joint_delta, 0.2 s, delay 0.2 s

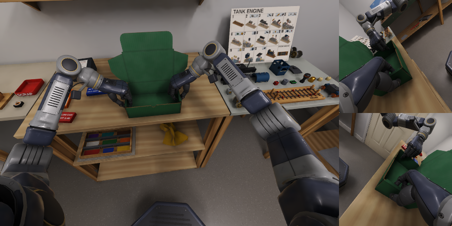R joints 10 75 -56 46 96 -89 -70, 570 -2 864, -2 9 -100, -20 98 9, 4, tips 16 33 125, 21 52 121, 6 52 71, -10 43 56, -22 41 51. L joints 50 61 -52 78 93 -93 -59, 512 214 869, 3 -17 -98, -19 97 -18, 0, tips 17 -38 124, 16 -58 125, 6 -46 62, -10 -43 56, -22 -42 51. Torso joints 455. Base. Camera 111 5 1311, 64 4 -77, 6 -100 0

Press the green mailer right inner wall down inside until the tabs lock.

R515465530491527507459496t503524491i497496498m500497497r500500500l501500501 L502498498497497499498500t500492497i502510496m500501500r499501501l500500500 B500500500
